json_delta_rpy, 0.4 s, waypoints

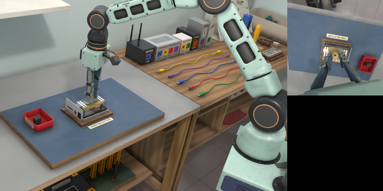R 601 41 108, 1 0 -100, -8 100 -1, 25. Camera 83 977 757, 29 -81 -50, -90 -41 15

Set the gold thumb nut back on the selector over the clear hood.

{"arm": {"position": {"x": 0.9, "y": 1.4, "z": -3.0}, "rotation": {"roll": 0.6, "pitch": -0.3, "yaw": -50.2}, "grip": 0.00}}
